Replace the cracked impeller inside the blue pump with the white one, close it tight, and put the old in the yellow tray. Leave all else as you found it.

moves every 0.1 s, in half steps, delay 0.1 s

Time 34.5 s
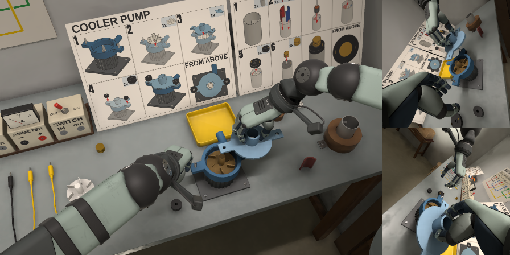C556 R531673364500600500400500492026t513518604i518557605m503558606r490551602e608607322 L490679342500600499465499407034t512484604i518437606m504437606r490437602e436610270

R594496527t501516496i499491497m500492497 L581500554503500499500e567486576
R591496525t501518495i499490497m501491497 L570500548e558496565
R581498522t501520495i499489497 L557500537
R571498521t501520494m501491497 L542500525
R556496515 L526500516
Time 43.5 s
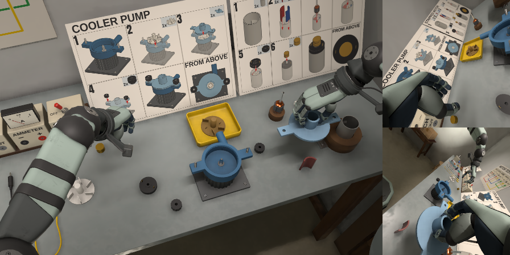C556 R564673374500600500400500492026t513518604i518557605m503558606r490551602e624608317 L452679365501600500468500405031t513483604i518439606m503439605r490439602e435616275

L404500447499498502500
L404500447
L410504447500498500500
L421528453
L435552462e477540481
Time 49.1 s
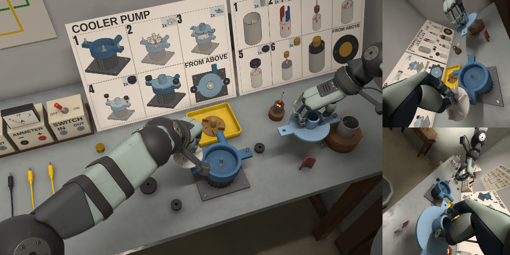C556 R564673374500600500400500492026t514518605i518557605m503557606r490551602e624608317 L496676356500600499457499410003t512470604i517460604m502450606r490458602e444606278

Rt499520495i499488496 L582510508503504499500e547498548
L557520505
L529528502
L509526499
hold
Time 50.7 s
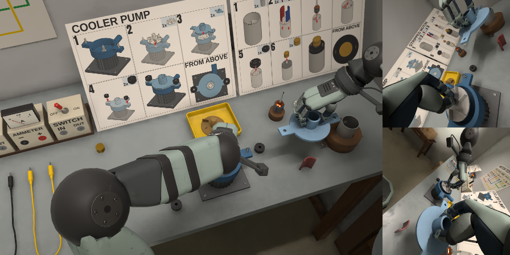C556 R564673374500600500400500492026t513518605i518556605m503557606r490551602e624608317 L513683358499600504484504401003t512470604i517460603m502450606r490458602e464601292

L501510498
L499512497
L497512497
L499510497
L499510497
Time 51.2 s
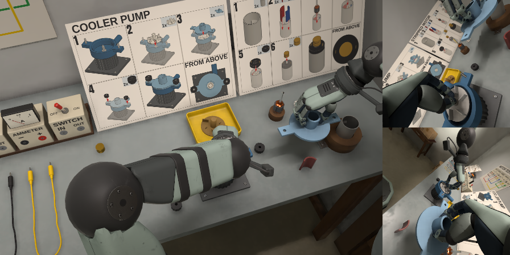C556 R564673374500600500400500492026t513518605i518556605m503557606r490551602e624608317 L514685358498600505490504401003t512470604i517460603m502450606r490458602e467602293

L501510498
L501510498
L499510497
L499512497m501510495
L499512497
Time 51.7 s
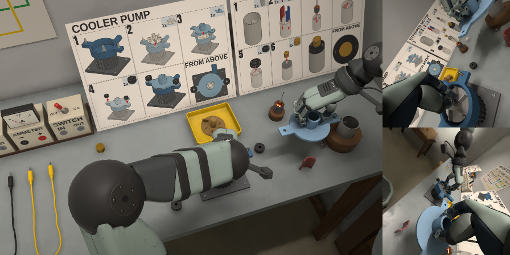C556 R564673374500600500400500492026t513518605i518556605m503557606r490551602e624608317 L514688358498600505490504401003t512471604i517460603m502450606r490458602e467603295

L499508497
L499504497i500502499
Lt498489497i500503499m502510495
Lt498488496i500504498
L499498497t498487496
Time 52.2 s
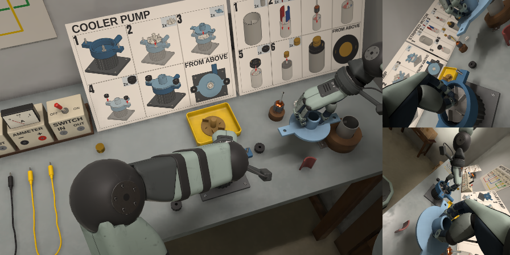C556 R564673374500600500400500492026t513518605i518556605m503557606r490551602e624608317 L514690358498600505490505401002t512471604i517461603m502450606r490458602e467604295

hold
hold
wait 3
Lt499492497i500502499m500507497
Lt500499500i500501500m500501500
Lt500501500i500499500m500499500r500499500
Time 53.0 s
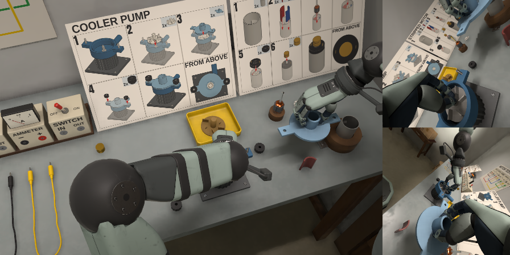C556 R564673374500600500400500492026t513518605i518556605m503557606r490551602e624608317 L514690358498600505490504401002t512471604i517462603m504450606r490458602e467603295

hold
Lt500501500i500498500m500499500r500498500
Lt500501500i500498500r500498500
L499498497t500504500i500495501m500496500r500495500
L499494497t500508500i500487502m500493500r500490500
L497476497498504499500t500510500i500482502m500490499r500483500
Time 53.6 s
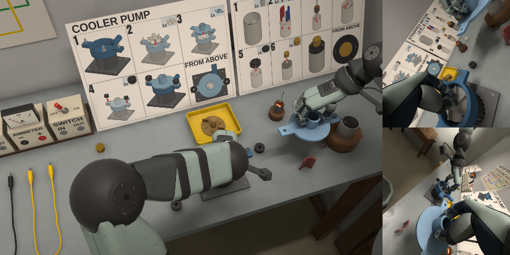C556 R564673374500600500400500492026t513518605i518556605m503557606r490551602e624608317 L514690358498600505490504401008t513474605i517459603m504448606r490456602e467603295

L493458491498508499500t500511500i500481502m500489499
L471456475498514499500t500510500i500484501m500490500r500485500
R496498494 L445466457498518499500t500506500m500494500
R474498489 L425480442496518499500
R449500482 L415492434496518499500
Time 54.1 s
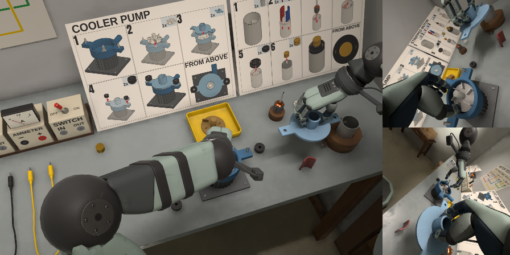C556 R564673374500600500400500492026t513518605i518556605m503557606r490551602e624608317 L508682354499600503481503402040t512487605i517435606m504433606r489435602e458601287

R426500476 L414500432496518499500
R414502472503500499500 L417510435496518499500
R407502470t502518495i498491497m501492497 L436538448496514501500
R405502469t502515497i498492498m501493498 L457566466497510501500i500499500e449560482
R404502471 L480576485
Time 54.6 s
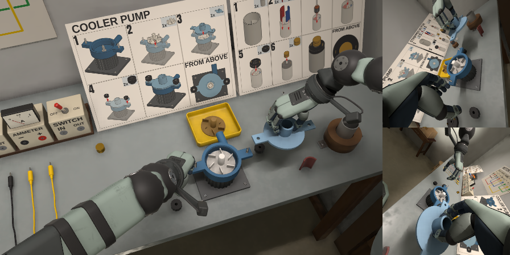C556 R546673368501600501400501492026t513518605i518556605m503557606r490551602e615607320 L488684338500600500466500406042t512488605i517434605m504433605r489433602e435610267

R406502471502500501500i499492498 L496574494
R409500470t500515497i500492498 L503556499500500500500
R412500467t499516496 L503540497
R423504471t499518495i500490497 L501520498
R438508478502500501500t499515496i500492498
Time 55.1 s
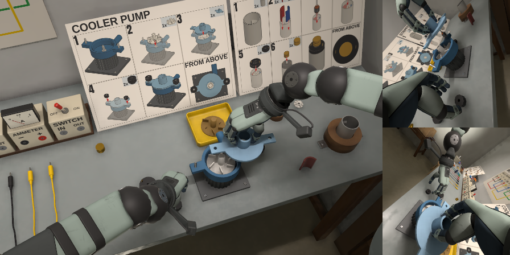C556 R521674361501600502400501492027t515518605i517557605m503557606r490551602e600606322 L485701336500600499464500407043t512488605i517433605m504433605r489433602e431619271

R462516487
R484520492
R497514497500500500500t499515497
hold
hold
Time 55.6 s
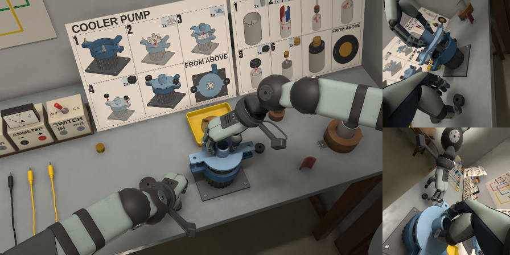C556 R511678358501600502400501492027t514518605i517557605m503557606r490551602e592608324 L485702336500600500464500407043t512488605i517433605m504433605r489433602e431620271

hold
hold
hold
R506498500
hold
hold
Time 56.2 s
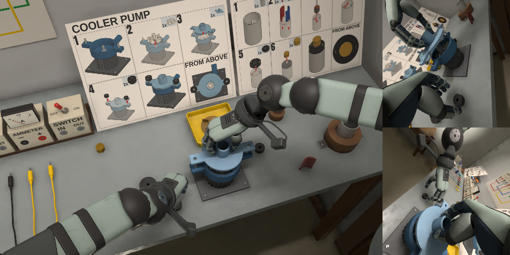C556 R511678359501600502400502492027t514517605i517557605m503557606r490551602e592608324 L485702336500600500464500407043t512488605i517433605m504433605r489433602e431620271

hold
hold
R503502497502494501500
R504506495504492501500
R503508497504494501500
R503510497
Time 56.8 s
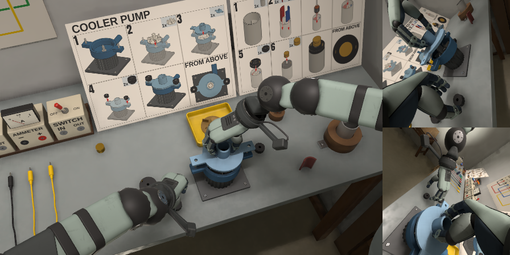C556 R511679358501600504401501488027t514517605i517557605m503557606r490551602e592608324 L485702336500600500464500407043t512488605i517433605m504433605r489433602e431620271

R503510497
R503510499e502514511
R503510499e500514511
R503510499e499510508
R503510497t498515496e496506505
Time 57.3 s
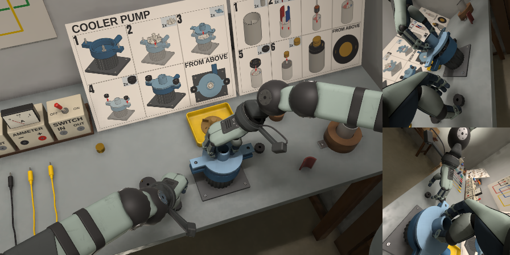C556 R512682358501600504401501488027t514517605i517557605m503557606r490551602e593610325 L485702336500600500464500407043t512488605i517433605m504433605r489433602e431620271

R501510498
R501510498
R503510499
R503508499
R503504499
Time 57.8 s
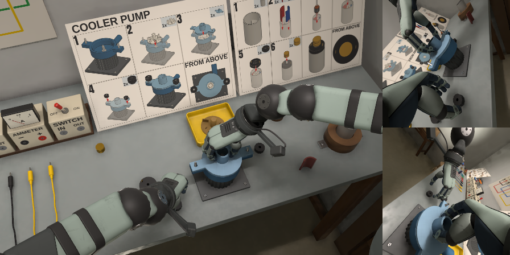C556 R511685358501600504401501488027t513517604i517556605m503557606r490551602e592611326 L485702336500600500464500407043t512488605i517433605m504433605r489433602e431620271

Rt500516496
Rt500518496i500491498m501492497
Rt500520495i500490497
Rt500512497i500494498m500495498
Rt500502500i500499500m500499500
Rt500499500i500501500m500501500r500501500
Rm500501500
Rt500499500i499501500m500501500r500502500
Ri499502500m500501500r500502500
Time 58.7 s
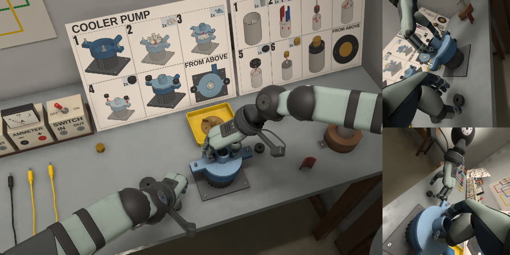C556 R511685358501600504401501488030t513515605i518558605m504559606r490552602e592611326 L485702336500600500464500407043t512488605i517433605m504433605r489433602e431620271

Rt500496500i499505500m500504500r500505500
Rt499493500i500510500m500509500r500510500
R503488499t499495500i501508500r500512500
R504468499497500501500t500498500m500505499r500511500
R514452507t500501500
R537452521497502501500
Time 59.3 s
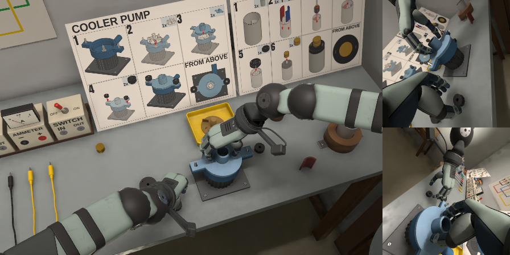C556 R512683358501600504401501488045t513510605i518567605m504567606r490564602e593611326 L485702336500600500464500407043t512488605i517433605m504433605r489433602e431619271

R561466538497504501500
R581484552497504501500t500501500
R592500558
R593510560496502499500
R583526552496502499500
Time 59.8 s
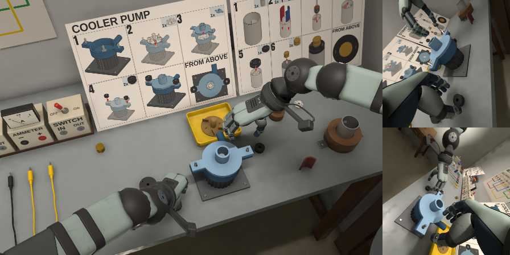C556 R527676369500600502400500490044t513511605i518567605m504567605r490567602e602609325 L485702336500600500464500407043t512488605i517433605m504433605r489433602e431619271

R556558534498502499500
R532582518
R511584504
R504572499
R501554498
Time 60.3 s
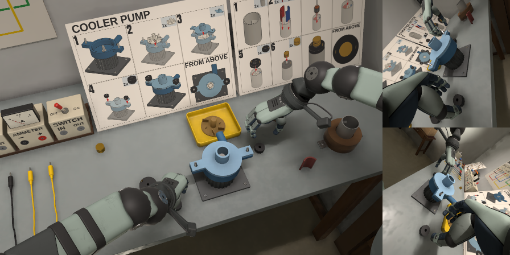C556 R540691377500600500400500492044t513511605i518567605m504567605r490567602e607617329 L485702336500600500464500407043t512488605i517433605m504433605r489433602e431620271

R501536498
R501516498
hold
hold
hold
R501498498499500502500
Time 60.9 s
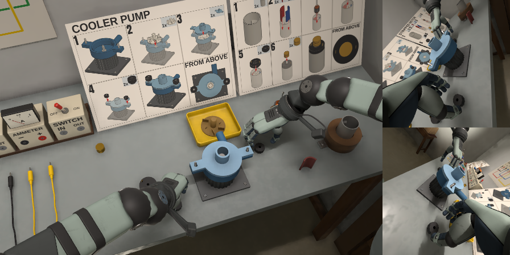C556 R540700377500600500400500492044t513511605i518567605m504567605r490567602e606621331 L485702336500600500464500407043t512488605i517433605m504433605r489433602e431619271

hold
R499498497
hold
hold
hold
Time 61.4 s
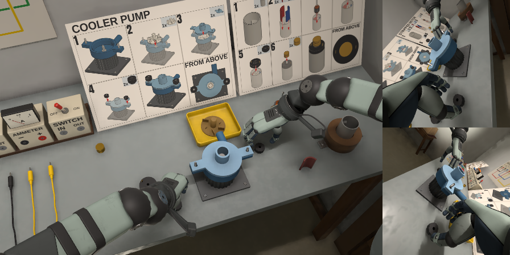C556 R540700377500600499400500492044t513511605i518567605m504567605r490567602e606621332 L485702336500600500464500407043t512488605i517433605m504433605r489433602e431619271

R502514501t500503500i500497500m500497500r500497500 L500512500t500497500i500503500m500503500r500503500
R502528501t500505500i500495500m500495500r500495500 L497526501t500495500i500505500m500505500r500505500
R501536503t500505500r500495500 L496534501t500495500i500505500m500505500
R501534503t500505500i500495500m500495500r500495500e499526510 L497532501t500495500i500505500m500505500r500505500
R501526498t500504500i500495500m500495500r500495500e497522509 L501526498t500496500i500506500m500505500r500505500
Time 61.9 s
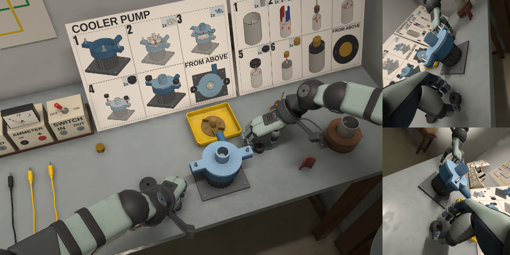C556 R540706378500600499400500492035t513516605i518563605m504563605r490563602e605624333 L484707337500600499464499407034t513484605i517437605m504437605r489437602e430622273

R503516499t500504500r500494500e498514506 L501516498t500496500i500506500m500505500r500505500
R501508496t500504500i500496500m500495500r500494500e497508503 L501508498t500496500i500506500m500505500r500505500
Rt500505500i500495500m500495500r500494500e499506502 L501502498t500495500i500506500m500505500r500505500
R501498498t500505500r500494500 Lt500500499i500501500m500505500r500504500
Rt500500499m500501500r500494500 Lt500498499i500502499m500501499r500505500
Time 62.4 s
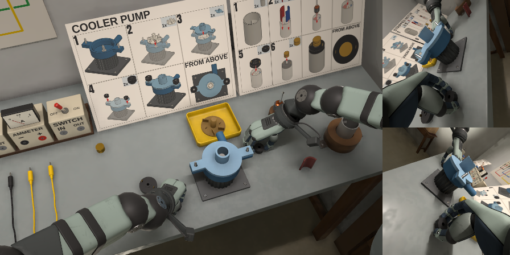C556 R540709378500600500400500492024t513520605i518557605m504556605r490554602e605627334 L484710337500600500464500407023t513480605i517444606m504444606r490445602e430624275

R503496499t500507498m500499499r500498500 L501496498t501491498i500505498m500501499r500505500
R501488498t501514496i499494498m500497498 L501488498t501484496i500508497m500502498
R501468498501502498500t501516496i499493498m500496499 L501468498t502481495i500510497m500504498
R501448496t501511497i500494498 L503446499500498500500m500505498
R503428497502504501500t500511497i500493498 L501426496500496500500
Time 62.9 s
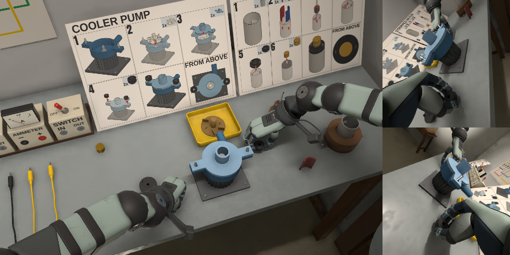C556 R540705378501600500400500492021t513523604i517557605m503557605r490551602e605625333 L484706337500600500465500407021t513478604i518445605m504444605r490450602e430623273

R503412497500506500500m500495499 L503410497500494500500
R501400498500506500500 L503398499500494500500e514458467
R496398494500506500500 L507396505499494502500e519458475
R481412476500506500500t501511497i499492498 L522414527500494500500e536454506
R465434454500508500500t501512497m501495498 L540438550500494500500e554452540
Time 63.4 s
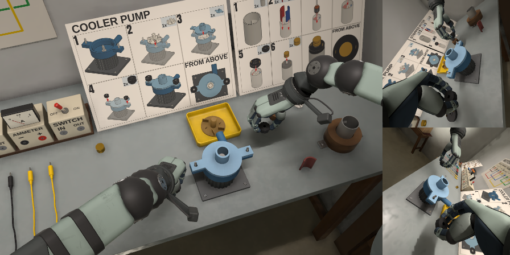C556 R539681377500600500400500497021t513523604i518557605m503557606r490551602e607614327 L485682338500600500469500405021t513478604i518445605m504444605r490450602e433612265

R456466444500506500500 L548468561500494500500
R457490447500504500500 L545492558
R464500458500502500500t501514496i500491497m500495498 L535502546500496500500
R471500467500502500500 L527500533
R486500480 L516498516
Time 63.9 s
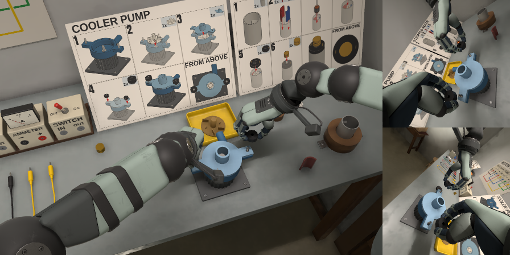C556 R529675365500600500400500501021t513523604i518556605m503556605r490551602e606607322 L495677352500600499474499404021t513478604i518445605m504444605r490450602e446604277

Rt501515496
Ri499491498
Rm501494498
hold
hold
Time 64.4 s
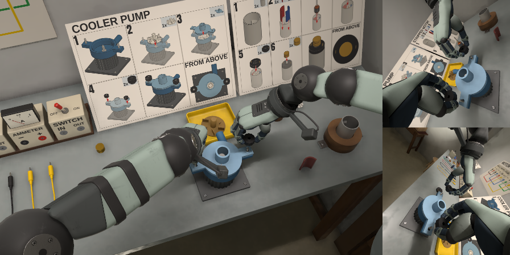C556 R527676363500600500400500502021t513523604i518556605m503556605r490551602e605606322 L496677353500600500474500404021t513478604i518445605m504444605r490450602e448603279

L499500497
hold
L499500497
hold
hold
hold
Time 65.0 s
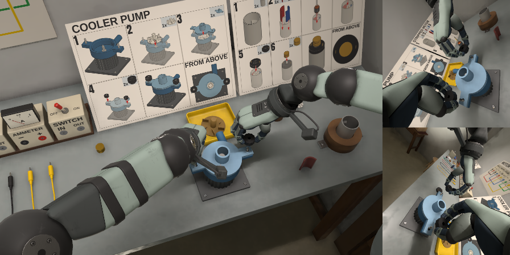C556 R527676364500600500400500502021t513523604i518556605m504556605r490551602e605606322 L496677353500600500474500404021t513478604i518445605m504444605r490450602e447603279

R501506496499500502500 L501506496
R503514497499500504500 L501512496
R503518497498500506500 L501516498501500498500
R503518497498500506500 L503518499
R503520497 L501518498
R503520497 L501518498
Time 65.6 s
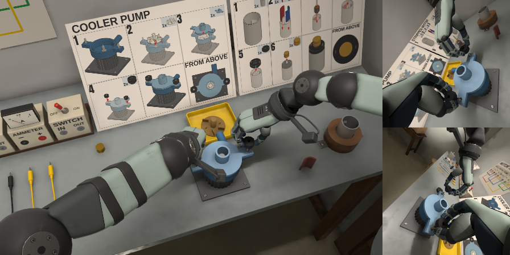C556 R528679363497600499400497502021t513523604i518556605m504556605r490551602e607609324 L496681353501600500474500404021t513478604i518445605m504444605r490450602e447605280

R501516496 L501516498
R501514498e503516510 L501516498
R501514498e501514509 L501514498
R501512498 L501510498
L501506498
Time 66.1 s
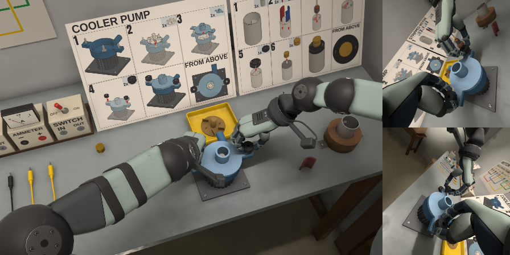C556 R528684363497600498400497502021t513523604i518556605m504556605r490551602e608611325 L496685353501600500474500404021t513478604i518445605m504444605r490450602e446607282

hold
R501502498500500500500
hold
Rt501512497i500493498m500496499 Lt501488497i499508498m500504499
Rt500504499i500498499m500498499 Lt500496499i500503499m500501499
Rt500499500i500501500m500501500 L499500497t500501500i500499500m500499500
R501500498r500501500 Lr500499500
R498500499t500499500i500501500m500501500r500502500 L497500497t500501500i500499500m500499500r500498500
R489498513501500496500t500499500i500501500m500501500 L484498486i500499500m500499500
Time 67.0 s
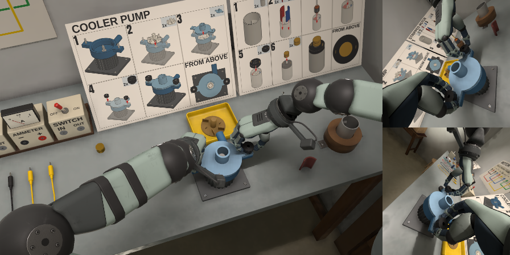C556 R528684363496600499400497502024t513521604i518557605m504557605r490551602e608612326 L496686353501600500474500404024t513479604i518443605m504443605r490450602e446607282

R479498522503500492500t500497500i500503500m500503500r500504500 L473498476501500503500t500503500i500497500m500497500r500496500
R479498493t500497500i500503500m500503500r500504500 L497498471i500499500m500496500r500496500
R492498451 L531500473t500503500i498504499
R522496431 L560500474i498509498
R545496439t505506499m500501500 L567500479i498509498m502505499
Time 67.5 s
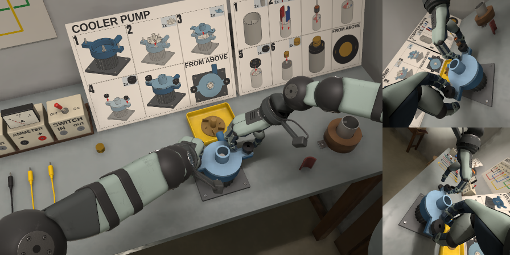C556 R525685363500600499400500502037t509511605i518560605m503560605r490556603e604610325 L495686350500600501474501403036t513482604i519433606m502433606r489446602e446606280

R543496492r500502500 L535500508m502509498r502505499e519504530
R527498539t500501500r500501499 L488500540i500500501r503515497
R509502571 L442500550m500502500r502513497
R501504577r500489498 L430502531i501498501
R482504547i499499500m499492499 L456500491i500498500m499499501r500498500
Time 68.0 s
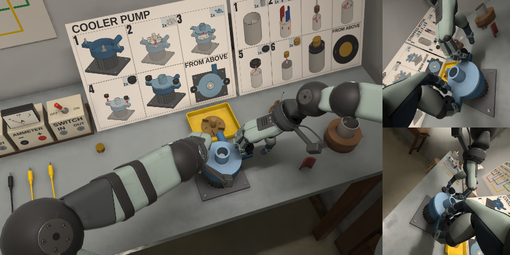C556 R530684362499600500400499500036t513517604i518563605m504568606r490564603e608610324 L497685354500600500474500404031t514484604i518440605m504440604r489446601e448606284

R465502504i498494499r500499500 L492498457r500494501
R468496459m500499500r500503500 L528496450r500490501
R491494435i500499500m500501500e514488490 L551496463
R522496431i500501500 L571498474i501508499
R543498443t505507500 L570498480i501510499
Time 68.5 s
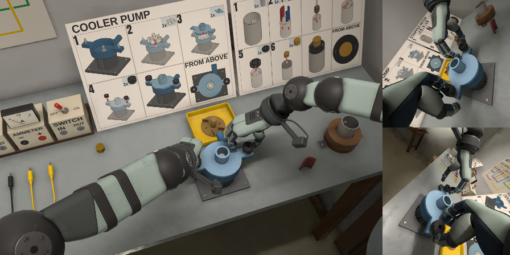C556 R525684363500600499400500502037t508511604i517561605m503561605r490561602e604610325 L495686350500600501474501403039t513483604i517431606m502433606r490440602e446606280

R541498491t502503500 L530500511i500503500m502509498
R522498540 L480500546r501508499
R506502572 L438502555i500499500m500501500e472532507
R497504580r499490499 L431502533i500499500r500501500
R482504547i500498500m499492499 L456502491t499499500m499499500
